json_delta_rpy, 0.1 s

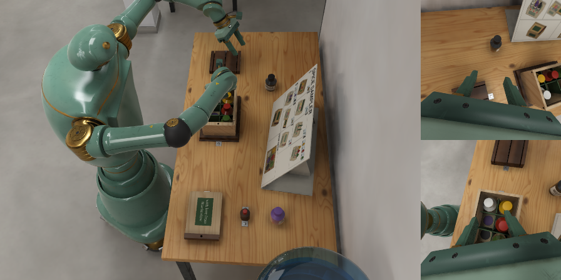R 475 119 1008, -19 46 -87, 92 40 1, 58. L 547 359 1021, 49 -24 -84, -42 -91 1, 58. Base. Camera 633 -940 2264, -11 55 -83, 99 8 -8

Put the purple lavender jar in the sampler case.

{"right": {"position": {"x": 8.3, "y": -16.9, "z": -1.0}, "rotation": {"roll": 0.0, "pitch": 0.0, "yaw": -4.2}}}
